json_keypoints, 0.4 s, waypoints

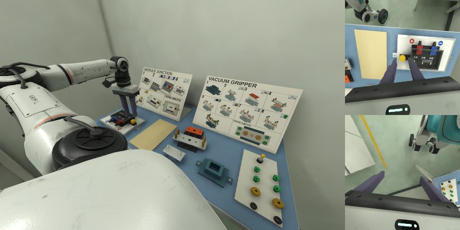R 321 -310 257, 0 0 -100, 0 100 0, 128. L 153 671 95, 1 0 -100, -66 75 0, 41. Base. Head 63 33. Camera 111 79 443, 38 75 -55, 89 -46 0
{"right": {"points": [320.8, -310.2, 376.8, 320.8, -384.2, 256.8, 320.9, -236.2, 256.8]}, "left": {"points": [152.1, 671.1, 214.9, 132.8, 694.3, 94.8, 173.0, 648.2, 95.0]}, "base": [0.0, 0.0, 0.000], "head": [1.098, 0.578]}

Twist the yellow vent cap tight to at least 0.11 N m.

{"right": {"points": [320.7, -310.4, 375.8, 320.7, -384.4, 255.7, 320.8, -236.4, 255.8]}, "left": {"points": [127.4, 670.9, 280.9, 87.0, 699.5, 160.7, 168.8, 641.7, 161.1]}, "base": [-0.2, -0.1, 0.000]}
